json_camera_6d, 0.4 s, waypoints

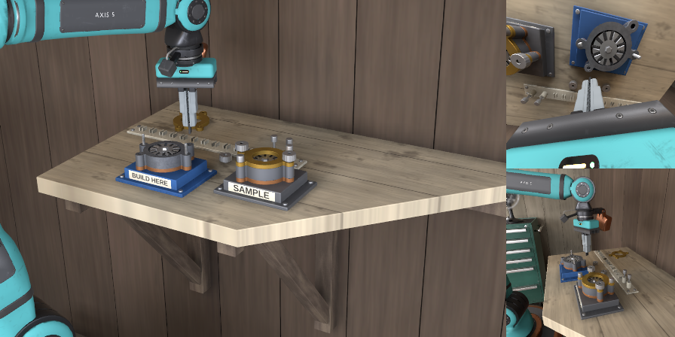R -125 -97 1665, 3 91 42, -99 -2 11, 3. Camera 712, -2 -91 -42
{"arm": {"position": [-0.125, -0.097, 1.665], "rotation": [-0.105, 0.418, -0.903, -0.994, -0.020, 0.107], "gripper": 0.003}}

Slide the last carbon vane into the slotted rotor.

{"arm": {"position": [-0.174, -0.079, 1.655], "rotation": [0.011, 0.413, -0.911, -1.000, 0.018, -0.004], "gripper": 0.000}}
